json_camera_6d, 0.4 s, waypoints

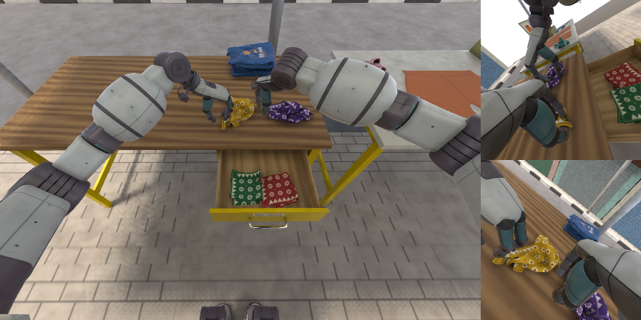R 92 -214 765, 0 57 82, -21 -80 56, 30, tips 21 33 153, 30 83 154, 6 83 155. L -85 -172 750, -1 55 84, -92 31 -21, 26, tips 21 -35 153, 30 -81 154, 6 -82 154. Base. Head 0 56. Camera 1407, 0 -56 -83
{"right": {"position": [0.092, -0.214, 0.765], "rotation": [-0.978, 0.172, -0.117, -0.208, -0.803, 0.558], "gripper": 0.030, "thumb": [0.021, 0.033, 0.153], "index": [0.030, 0.083, 0.154], "middle": [0.006, 0.083, 0.155]}, "left": {"position": [-0.085, -0.172, 0.750], "rotation": [0.380, 0.774, -0.507, -0.925, 0.314, -0.213], "gripper": 0.026, "thumb": [0.021, -0.035, 0.153], "index": [0.030, -0.081, 0.154], "middle": [0.006, -0.082, 0.154]}, "base": [0.000, 0.000, 0.000], "head": [0.001, 0.976]}

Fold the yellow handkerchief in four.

{"right": {"position": [0.092, -0.215, 0.765], "rotation": [-0.978, 0.173, -0.119, -0.210, -0.803, 0.558], "gripper": 0.029, "thumb": [0.021, 0.033, 0.153], "index": [0.030, 0.083, 0.154], "middle": [0.006, 0.083, 0.155]}, "left": {"position": [-0.068, -0.179, 0.755], "rotation": [-0.078, 0.830, -0.553, -0.997, -0.064, 0.044], "gripper": 0.026, "thumb": [0.021, -0.034, 0.153], "index": [0.030, -0.082, 0.155], "middle": [0.005, -0.081, 0.154]}, "base": [0.000, 0.000, 0.000], "head": [0.001, 0.975]}
